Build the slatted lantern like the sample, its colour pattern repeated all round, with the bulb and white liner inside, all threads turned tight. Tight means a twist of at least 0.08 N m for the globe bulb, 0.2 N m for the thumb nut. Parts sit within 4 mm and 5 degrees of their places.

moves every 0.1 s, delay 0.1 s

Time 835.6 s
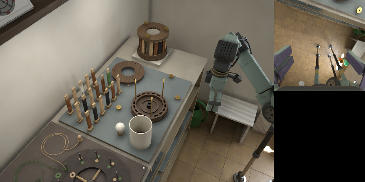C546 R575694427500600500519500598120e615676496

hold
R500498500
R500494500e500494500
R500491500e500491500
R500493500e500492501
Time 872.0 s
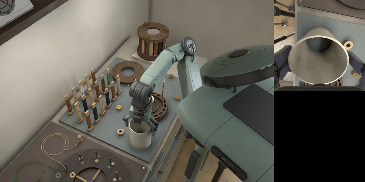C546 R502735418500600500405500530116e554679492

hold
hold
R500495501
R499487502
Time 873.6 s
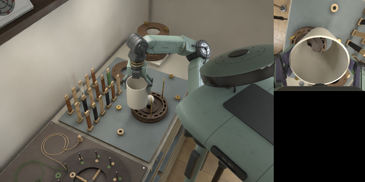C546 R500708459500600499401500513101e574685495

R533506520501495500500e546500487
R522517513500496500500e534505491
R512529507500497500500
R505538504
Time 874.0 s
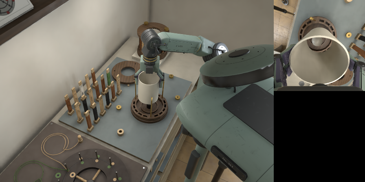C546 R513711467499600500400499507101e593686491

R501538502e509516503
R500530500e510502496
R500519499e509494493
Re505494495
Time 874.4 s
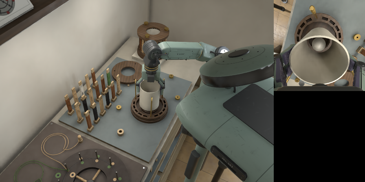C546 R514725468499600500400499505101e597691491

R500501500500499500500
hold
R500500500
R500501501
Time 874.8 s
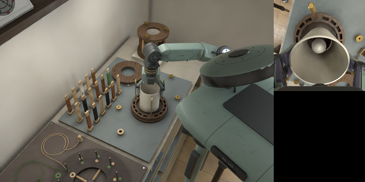C546 R514727468500600500400500504101e599690490

R501503501
R501505501
R501506500
R500506500
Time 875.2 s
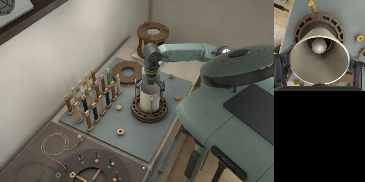C546 R514728468500600500400500504101e599691490

R500506500
R500504500
R500502500
hold
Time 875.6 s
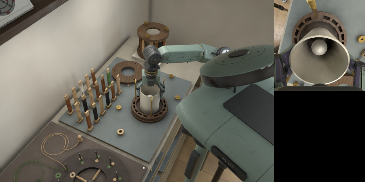C546 R514731468500600500400500504101e600692490

hold
R500501500500500500511
hold
hold
hold
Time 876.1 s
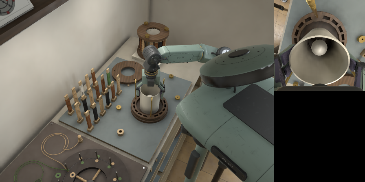C546 R514731468500600500400500504107e599692490

R500496500
R500490500
R500482500
R500476499
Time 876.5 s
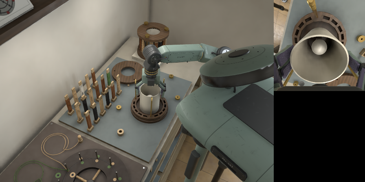C546 R514729469500600500400500504112e599691490

R500476500
R500480500
R500488500
R500494500
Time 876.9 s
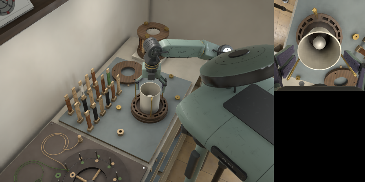C546 R514720468500600500400500504112e598686488

hold
hold
hold
hold
R500490500500500500460
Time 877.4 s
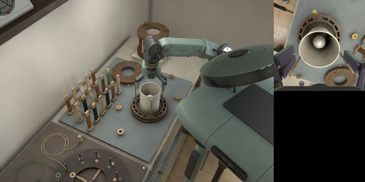C546 R514718468500600500400500504112e598686488

R499480500500500500460
R495475499500497500460
R488478498500491500460e480492504
R477485497500476500460e466501514
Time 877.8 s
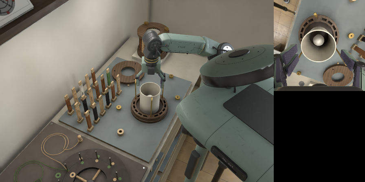C546 R513711468500600500400500502097e596683487

R468493496501462500460e454509520
R462498495500453500460e448510519
R460500494500451500460e453503511
R459500494500449500460e452503508
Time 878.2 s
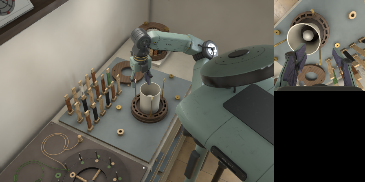C546 R500708466500600499413500450061e580685494

R459501494501449501468e457499503
R459501494500448501500e457501502
R460500494500449501500e462496497
R459500494500449501500e459501497
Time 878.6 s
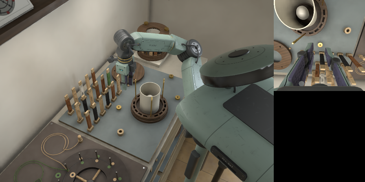C546 R483708464501600500469500405025e561685495

R459501495501450501500e461500495
R459504495500448501500e461502494
R461507495500450501500
R463512495500450501500e467507494
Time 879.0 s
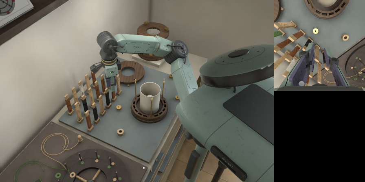C546 R466709461501600500539500408024e544685493

R467515496500453501500e473505494
R475515497501462501500
R484513498500473501500
R492509500500485501500
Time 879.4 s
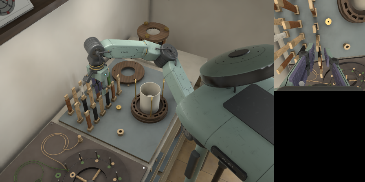C546 R454715459500600500585500447024e532688491

hold
hold
hold
R501509500e506497501
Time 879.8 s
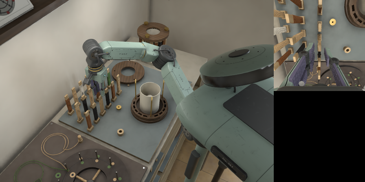C546 R453716459500600500589500454024e530690491

R501519500e510496502
R501524500e508500503
R500521500
R500513500
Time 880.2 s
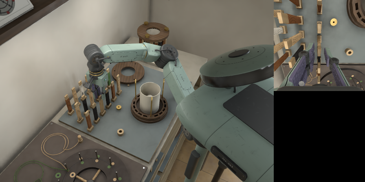C546 R453723459500600500589500454024e533689492

hold
hold
hold
R500500500500500500476
hold
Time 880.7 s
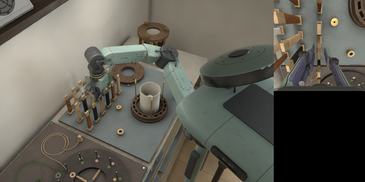C546 R453726459500600500589500454024e533691492

hold
hold
hold
hold
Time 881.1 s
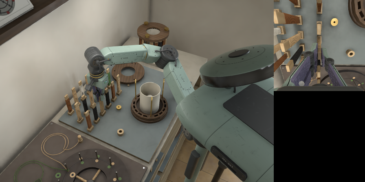C546 R453726459500600500589500454008e533691492

hold
hold
R499494500
R499484500
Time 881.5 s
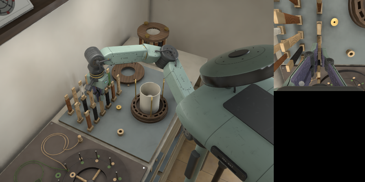C546 R453726459500600500589500454007e533691492

R503475501
R510471503500498500500
R521474509500494500500
R535481515500489500500
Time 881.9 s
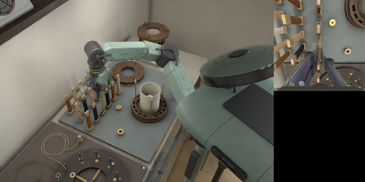C546 R455717460500600500589500455007e534687491

R549487520500485499500e544501512
R558488523500481499500e557497510
R560490520500482499500e559497507
R557492514500486499500e559493500
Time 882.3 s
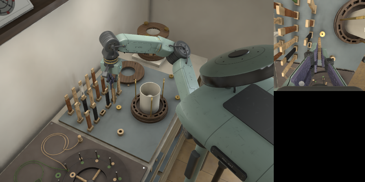C546 R472710467499600500596501473007e551686495

R548499508500492499500e550497498
R533506502e533503499
R519514499500499499500e519508502
R508520499
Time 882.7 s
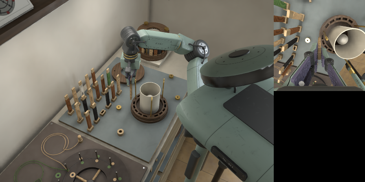C546 R492709471499600501599501486007e571686495

R502518499
hold
R500502500
hold
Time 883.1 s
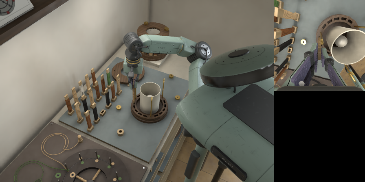C546 R494716471500600501599500486007e573689497

hold
R500501500
R501503500
R501507500
R500510500
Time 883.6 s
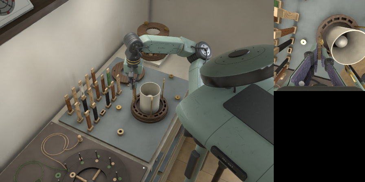C546 R494716471500600501599500486007e574689497

R500512500
R500513500e505499499
R500509500e506497498
R500504500e503497498
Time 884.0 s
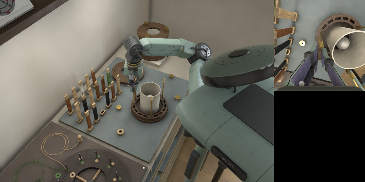C546 R494721471500600500599500486007e575691497

hold
hold
R500501500499500500517
hold
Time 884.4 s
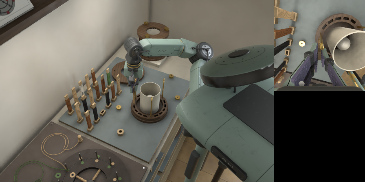C546 R494722471500600501599500486007e576690497

hold
hold
hold
hold
